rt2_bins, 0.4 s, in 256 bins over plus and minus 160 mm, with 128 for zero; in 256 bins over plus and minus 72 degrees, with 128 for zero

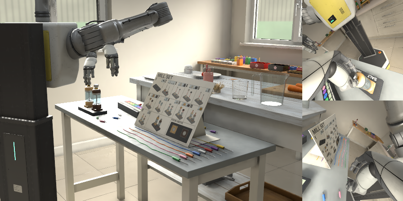R 367 -181 263, 0 0 -100, -79 -62 0, 38, tips 14 23 134, 25 78 135, 7 78 135, -11 43 71. L 529 85 171, 0 -1 -100, 91 41 0, 20, tips 16 -33 134, 26 -67 136, 6 -71 135, -11 -47 60. Base. Camera -1281 -1116 529, 89 39 -22, 40 -92 0

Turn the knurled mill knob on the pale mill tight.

0 128 127 128 128 128 128 161 128 128 128 128 128 128 128 128 128 128 128 128 128 127 129 128 128 65 242 128 129 128 128 127 128 128 128 128 128 128 128 128 128 128
